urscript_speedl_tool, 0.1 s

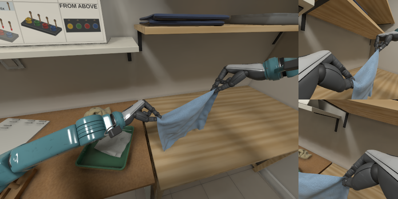R 259 210 332, -49 87 1, -29 -17 94, 0, tips 12 44 124, 17 51 126, 6 45 63. L 35 288 260, 86 50 1, -20 36 -91, 0, tips 12 -40 125, 17 -48 125, 6 -45 62. Base. Head -12 38. Camera 552, 0 62 79, 100 0 0

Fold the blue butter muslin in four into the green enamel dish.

speedl(in_tool([0.045, 0.017, -0.059, -0.08, -0.39, -0.02]), a=5) # right
rq_move(255) # right
set_thumb([0.000, 0.000, 0.000]) # right
set_index([0.000, 0.000, 0.000]) # right
set_middle([0.000, 0.000, 0.000]) # right
speedl(in_tool([-0.023, -0.003, 0.053, 0.28, 0.15, -0.47]), a=5) # left
rq_move(254) # left
set_thumb([0.000, 0.000, 0.000]) # left
set_index([0.000, 0.000, 0.000]) # left
set_middle([0.000, 0.000, 0.000]) # left
set_base([0.000, 0.000, 0.00])
set_head([0.00, 0.00])
